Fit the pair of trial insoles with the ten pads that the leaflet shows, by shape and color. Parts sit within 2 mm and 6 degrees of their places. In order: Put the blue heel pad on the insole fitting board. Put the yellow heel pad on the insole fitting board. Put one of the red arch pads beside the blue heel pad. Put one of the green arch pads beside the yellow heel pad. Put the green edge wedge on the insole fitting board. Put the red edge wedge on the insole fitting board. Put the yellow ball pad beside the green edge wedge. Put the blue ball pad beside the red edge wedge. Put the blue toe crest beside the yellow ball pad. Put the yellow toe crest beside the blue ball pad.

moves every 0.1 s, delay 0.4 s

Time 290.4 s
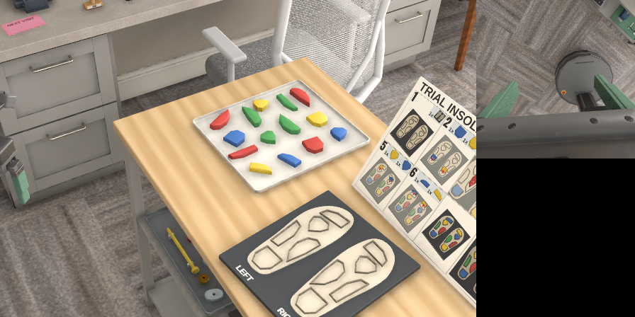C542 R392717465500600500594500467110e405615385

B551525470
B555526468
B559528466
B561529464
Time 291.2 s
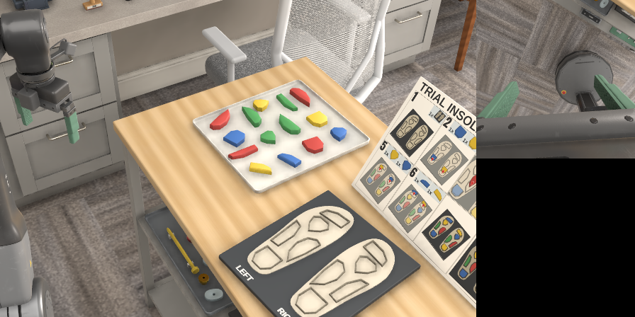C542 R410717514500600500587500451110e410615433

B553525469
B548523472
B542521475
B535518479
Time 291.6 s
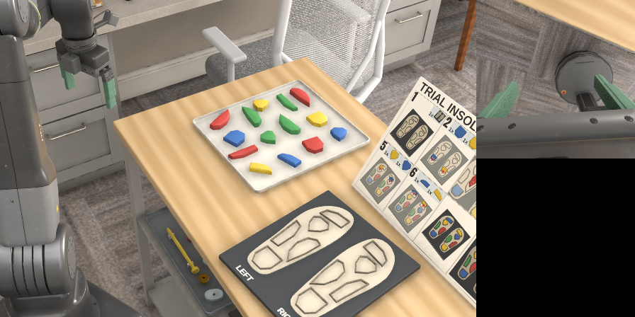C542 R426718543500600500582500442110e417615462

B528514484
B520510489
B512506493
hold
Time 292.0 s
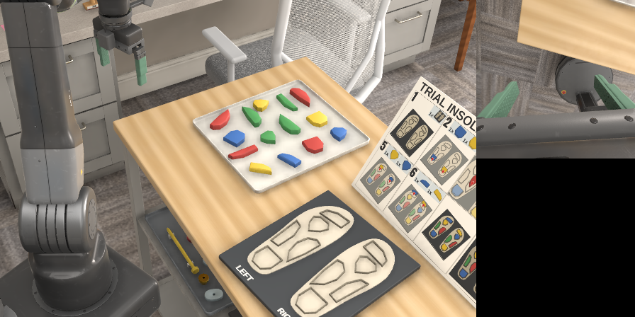C542 R439718562500600500577500436110e424615482

hold
R504502498500503500460
R510508500500507500460
R523519500500517500460
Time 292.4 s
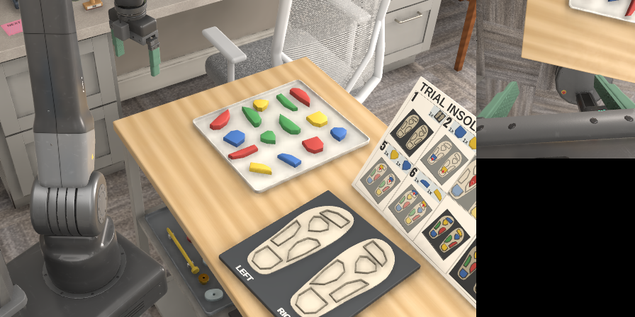C542 R444718568500600500575500434110e426615488

R536529498500527500500
R546537498500534500460
R552542498500539500475
R554544498500541499500
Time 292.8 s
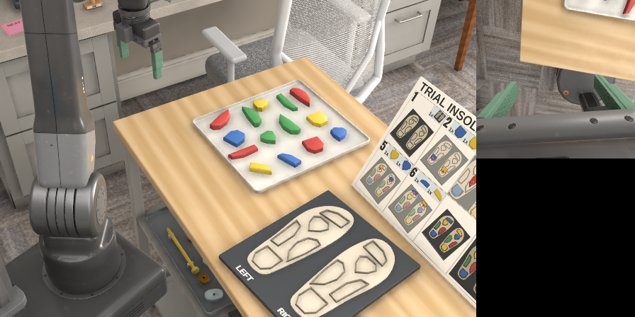C542 R449722567500600500566500425105e428616491

R555544498500541499500
R555544499501541499500
R553543498501540499500
R548539498500537499500
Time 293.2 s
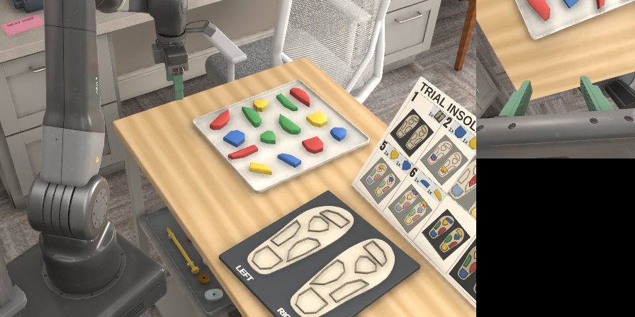C542 R468737567499600499523499403070e435620500

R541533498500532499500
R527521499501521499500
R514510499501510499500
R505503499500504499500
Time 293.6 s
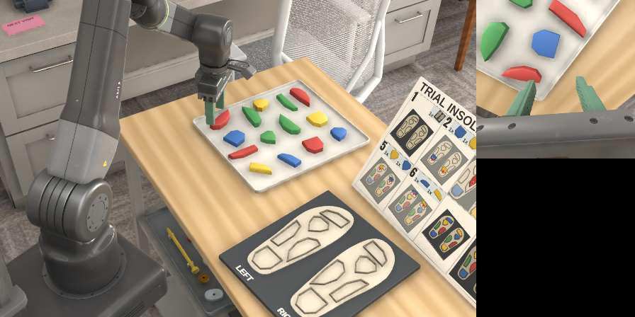C542 R491757566499600499462499407058e450630514

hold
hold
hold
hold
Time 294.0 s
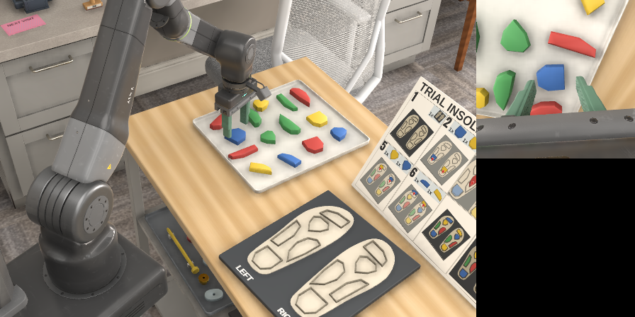C542 R501765566500600500439500421058e459637520

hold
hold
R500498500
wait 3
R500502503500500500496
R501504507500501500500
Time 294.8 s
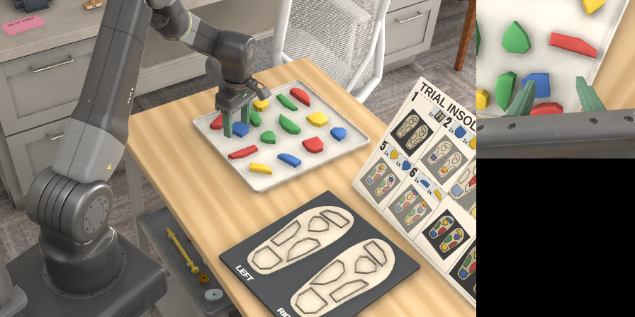C542 R502765566500600500438500421058e459638520

R503505513500502500500
R504505517500502500500
R503505516
R502505511501501500500
R501507504
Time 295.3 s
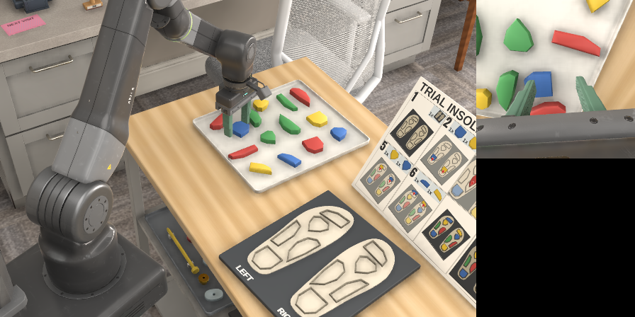C542 R502766569500600499438500422058e460640523

R500509500
R499509499
R499506499
R500502499
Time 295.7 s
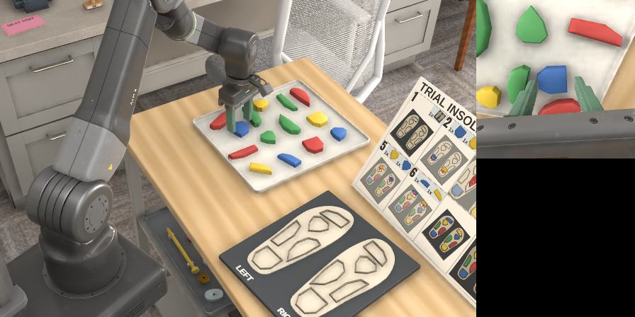C542 R504769575500600500436500423054e461644527

hold
hold
hold
R499499499500500500460
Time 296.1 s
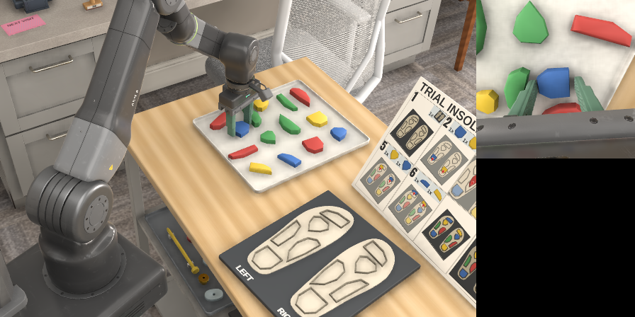C542 R503772575500600500436500423054e462645528

R499499499500500500460
R500499499500500500460
hold
R500500499500500500460
R499500499500500500490
R499498499500500500490
R500494499500500500490
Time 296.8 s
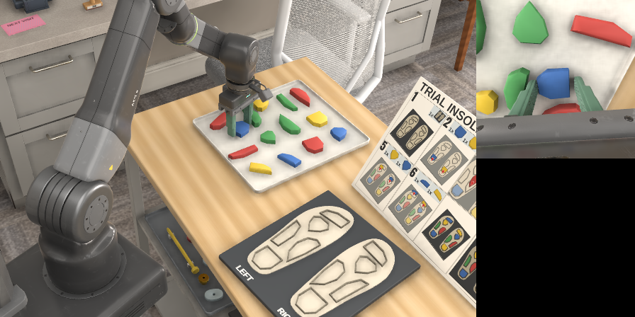C542 R504772575500600500436500423045e462645528

R500485499
R500476497500498500500
R501474487500491500500
R503480472500479500500
R506488457500467500500
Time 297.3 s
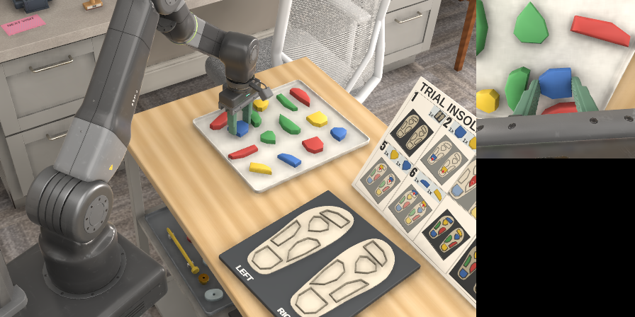C542 R504769575500600500436500423045e461644527

R508495444500458500500
R508498437500453500500
R508499435499450500500
R508499435499450500500
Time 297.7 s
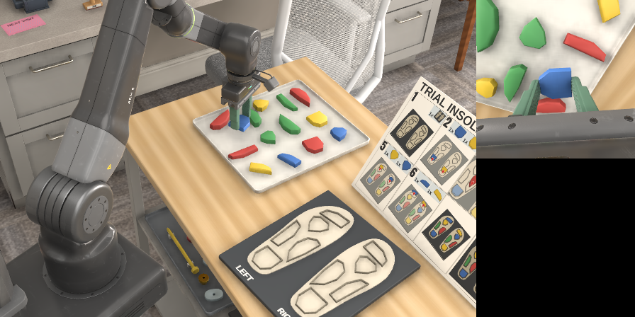C542 R504761567500600500455500411045e460638520

R508500436499450500500
R508500436500450500500
R508499435500450500500
R508499435499450499500
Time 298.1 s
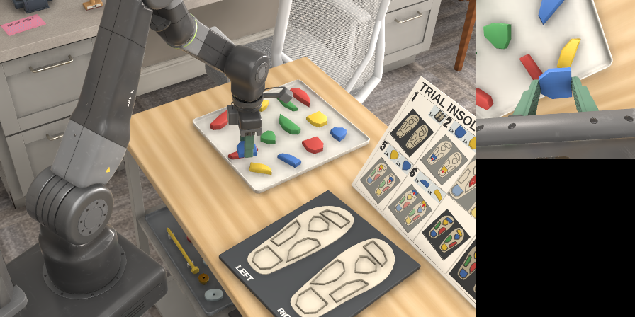C542 R508760539500600500526500403045e462630507

R508499435499450499500
R508499436499451500500
R508499438499452500500
R507499440499453499500
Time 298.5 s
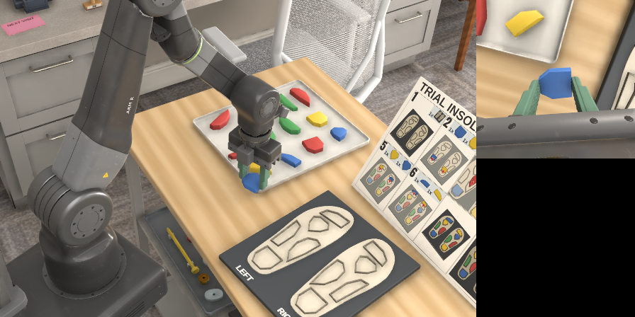C542 R512760508500600501590501456045e466623490

R507500443499455499500
R506501453499464500500
R504504471499477500500
R502505486499488500500
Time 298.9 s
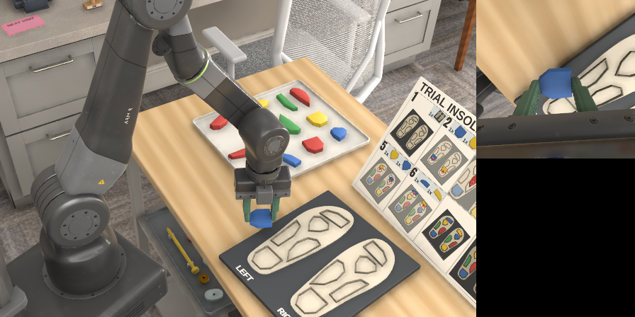C542 R515760480500600501596500527045e469621477

R501505495
R500503499
R500501501500500499500
hold
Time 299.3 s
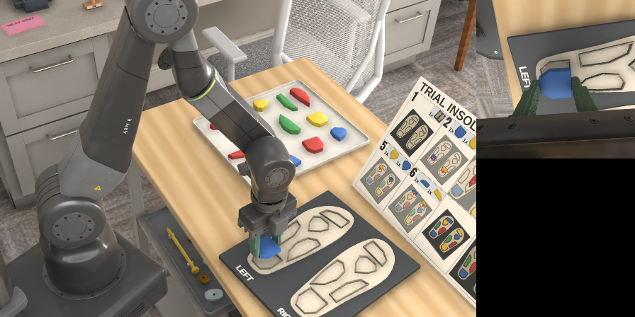C542 R517762466499600500579501561045e473622470

hold
hold
hold
hold
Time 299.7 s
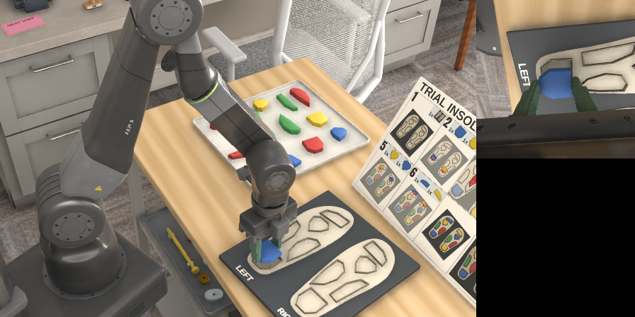C542 R517763466500600500579500562045e474622471

R498500500
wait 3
R499500502
R500501503
R500504502
R499507501
R499508501
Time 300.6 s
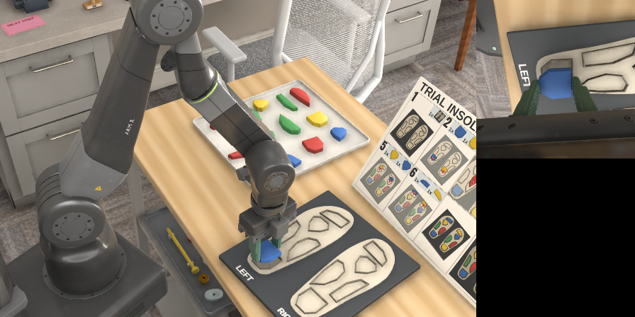C542 R517763466500600500579500562045e474623471

R499507501
R499506500
R499504500
R499503500
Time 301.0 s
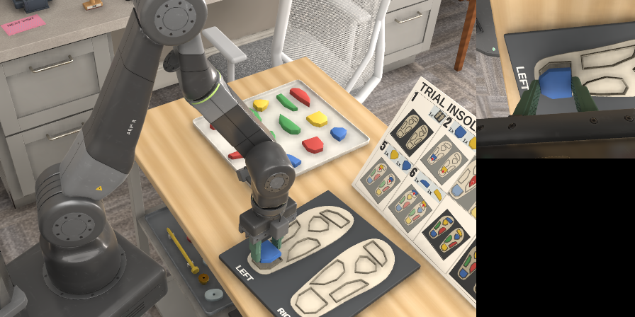C542 R517765467500600500579500562045e477624472

R499502500
R499501500
hold
hold
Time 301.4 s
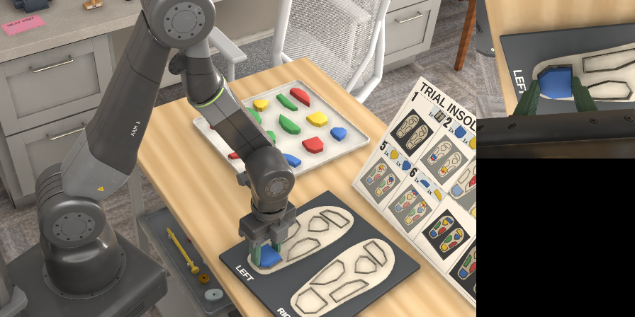C542 R517768467500600500579500562045e479625473

R499500500500500500513
hold
hold
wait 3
R499497500
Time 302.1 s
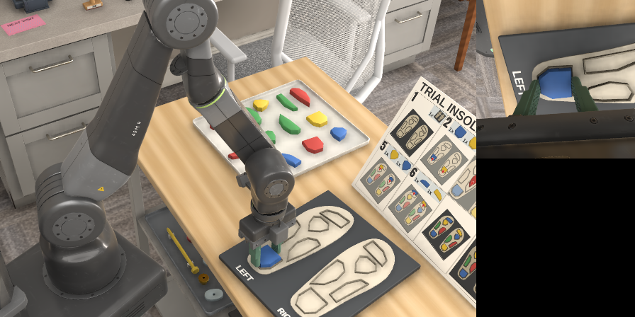C542 R517769467500600500579500562045e479626473

R499493500
R500487501
R500481502500501500500
R502482510500504500500
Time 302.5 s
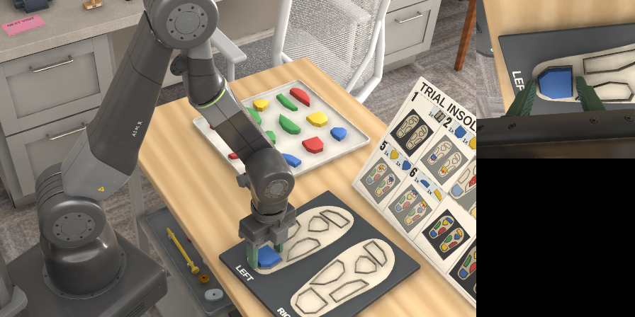C542 R517769467500600500579500562058e479625473

R507489525500510500500
R512496541500516500500
R516499553500521500500
R518500559500524500500
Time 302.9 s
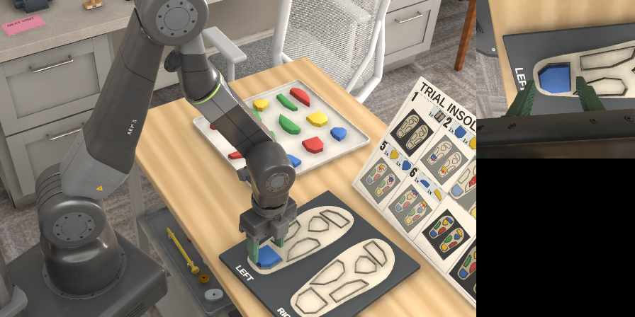C542 R518763468500600500579500562058e474623472

R519500562501524500500
R519499562501524500500
R519499562501525500500
R519500562501525500500
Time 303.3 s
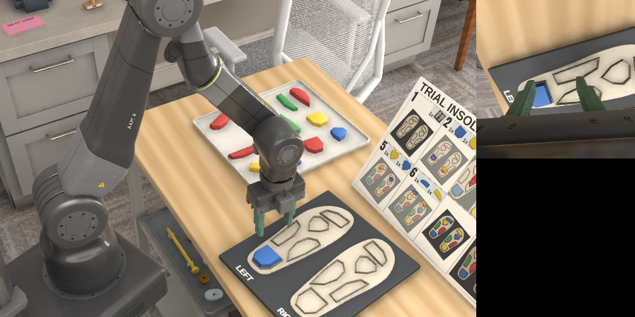C542 R524761487500600499593500538058e474625482

R519500562500525499500
R518499561500525499500
R518499561501525500500
R519499561501525500500
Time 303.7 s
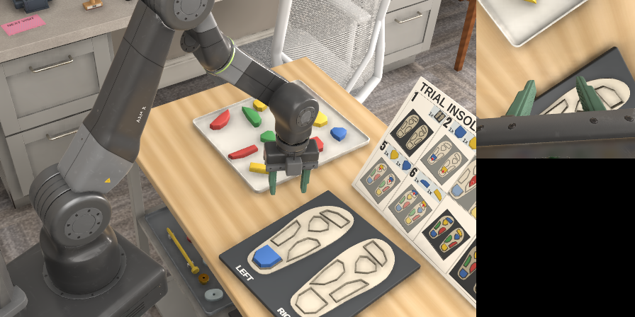C542 R533761515500600500600500501058e478632496

R519500562501525500500
R519500561501524499500
R519500561501524499500
R518502558501524500500
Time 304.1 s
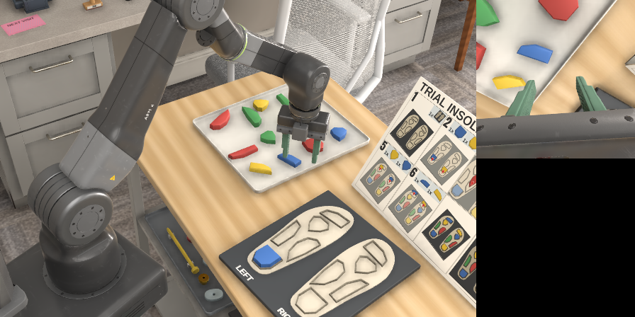C542 R541761542500600499593500464058e481642510

R516506554501522500500
R513508541500517500500
R507506524500510500500
R503503510501505499500
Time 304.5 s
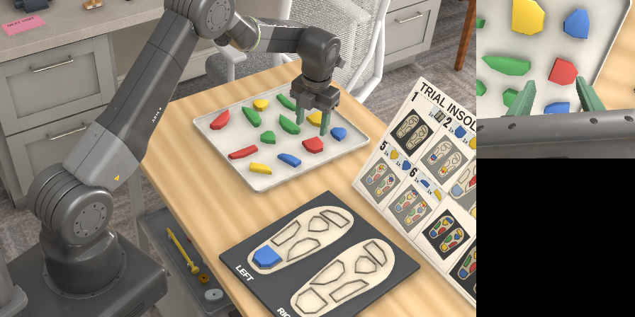C542 R550761569500600499573500432058e486658524

hold
R500500500
hold
hold
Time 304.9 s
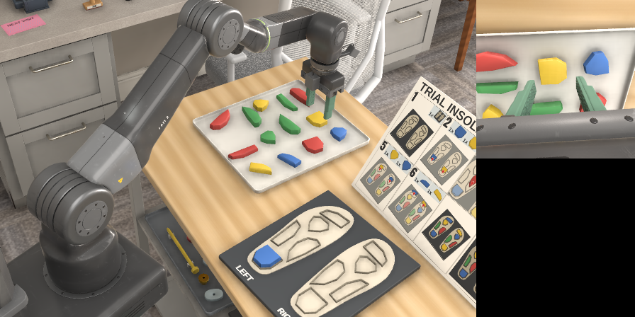C542 R555764585499600499557499418058e488670531

hold
hold
R500498498
hold
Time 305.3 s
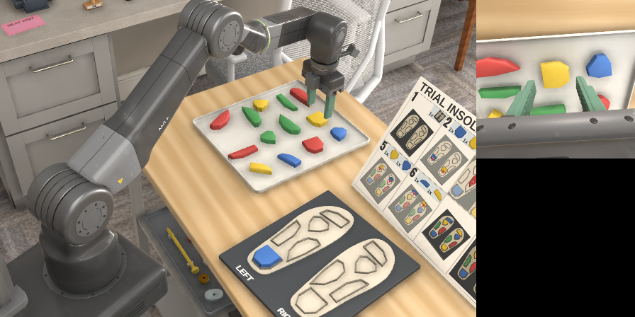C542 R555764585500600500556500417058e488670531

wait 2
R500505500500499500500
R500511500
R499514500
R499514499
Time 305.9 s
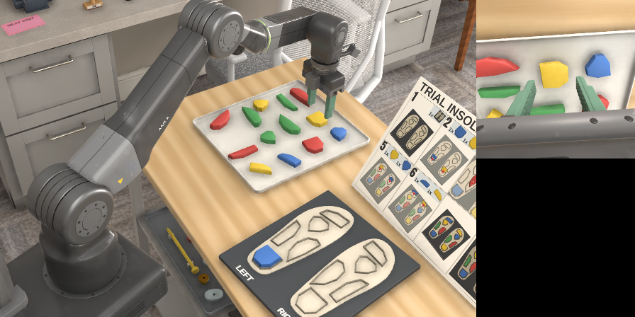C542 R555764585500600500556500417058e488670531

R499512499
R500508499
hold
hold
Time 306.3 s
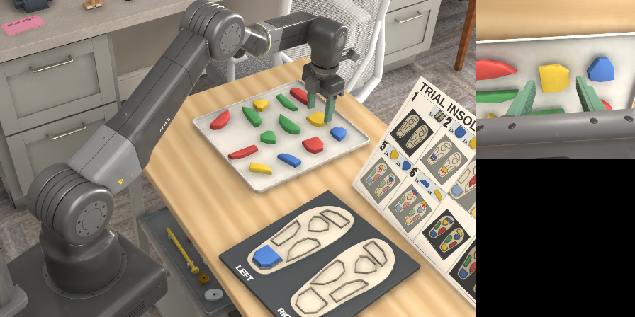C542 R555769585500600500557500418058e489673532

hold
R499500500500500500460
R499500500500500500460
R499499499500500500460
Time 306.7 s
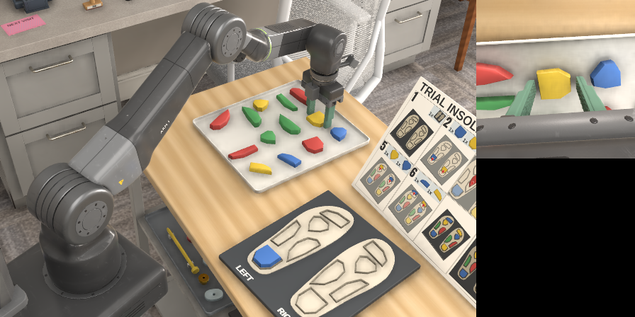C542 R555772585500600500557500418058e489674532

hold
R499499499500500500460
R499499500500500500490
R500497500500500500490
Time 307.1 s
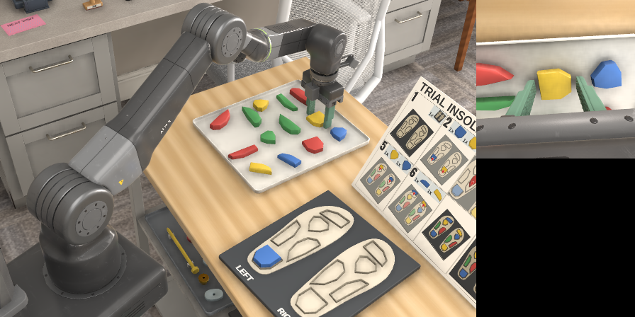C542 R555772585500600500557500418045e489675532

R500494499500500500490
R499487498
R499477497
R498474490500503500500
R497479476500507500500
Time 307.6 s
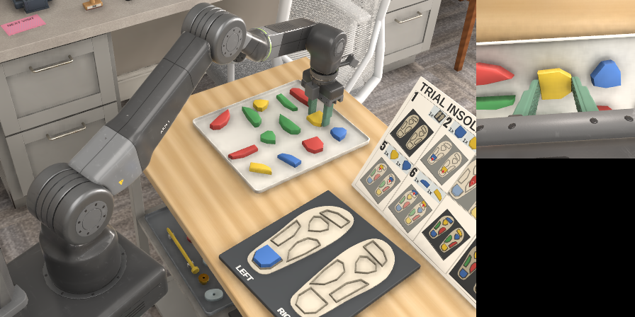C542 R555772585500600499557500418045e489675532

R495486461500511500500
R494493448500515500500
R493498440500518500500
R493499438500519500500
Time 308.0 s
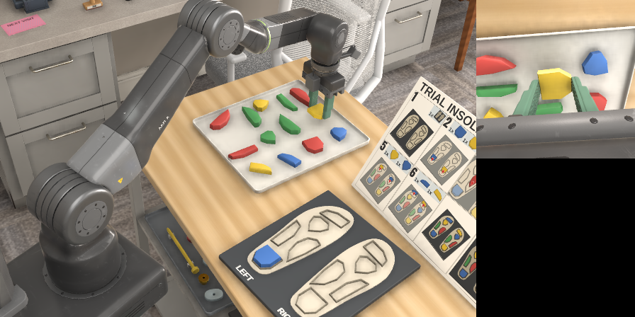C542 R555763582500600500554500416045e488669530

R492499438500518500500
R492499437499518500500
R492499437499519500500
R492499438500519500500
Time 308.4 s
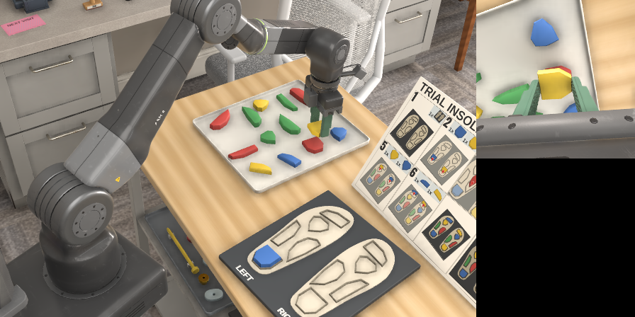C542 R552761555500600500529500404045e486650515

R492499438500518500500
R493499438499518500500
R493499438499519500500
R492499438499519500500
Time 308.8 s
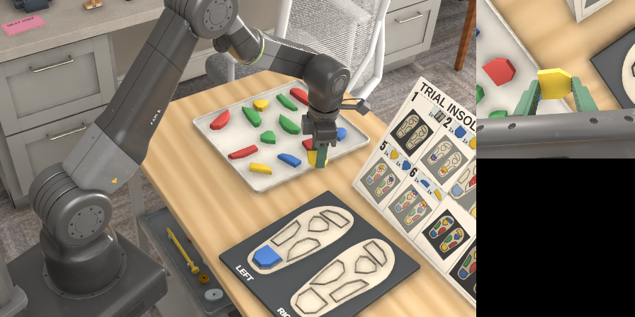C542 R549761531500600500505500400045e486642504

R492498438500518500500
R492498438500518500500
R492499437499518500500
R492499438499518500500
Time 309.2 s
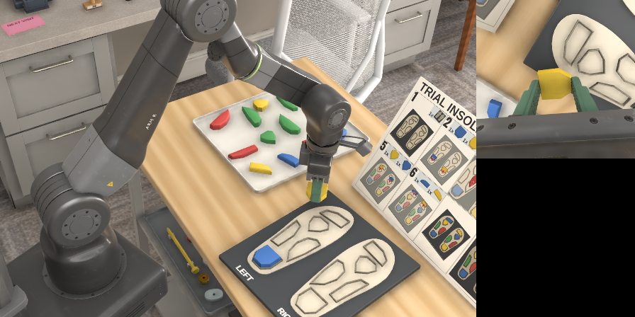C542 R546761500500600500473500404045e485633487

R492499438499519500500
R492499438499519500500
R492500441499518500500
R493500446500516500500
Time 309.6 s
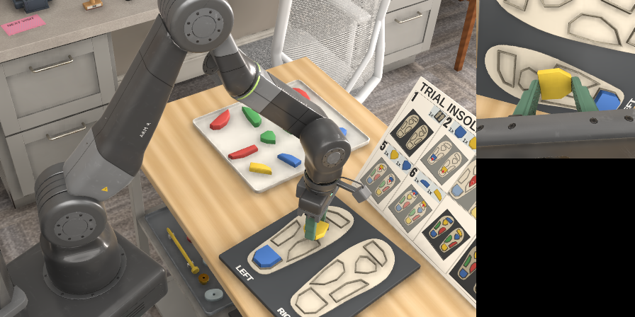C542 R543760476500600500450500413045e485630477

R495502458500512500500
R497505474499507500500
R498507488499504500500
R499505497
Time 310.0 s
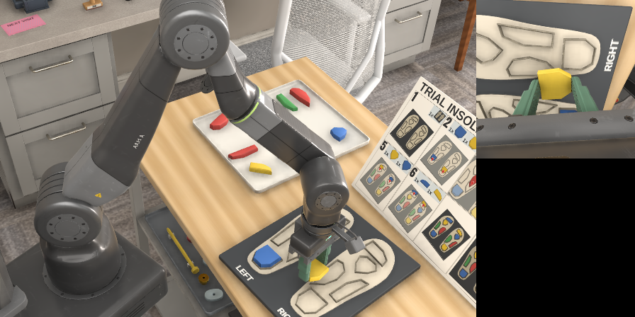C542 R540761450500600500428500430045e485628463

R500503500
hold
hold
hold
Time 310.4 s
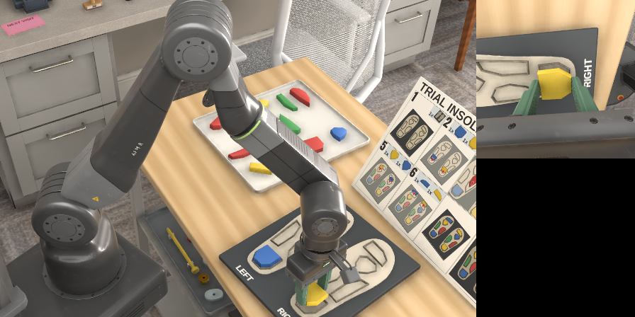C542 R539763440500600500421500438045e487629456

hold
R499499501
R498499502
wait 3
R499503500
